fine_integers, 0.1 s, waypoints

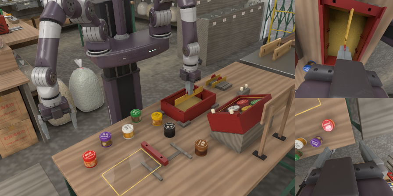R 398 -505 169, 0 0 -100, 0 -100 0, 94. L 388 128 102, 1 -2 -100, -99 -14 0, 3. Base. Camera 1207 -576 731, -74 42 -52, 52 85 -7
39779,-50507,16874,-31386,4,25,9400,38835,12804,10182,23680,-20520,261,325,0,0,0

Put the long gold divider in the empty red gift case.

39821,-50388,16920,-31407,1,16,9400,38719,12990,9368,23711,-20565,100,0,35,-37,-9
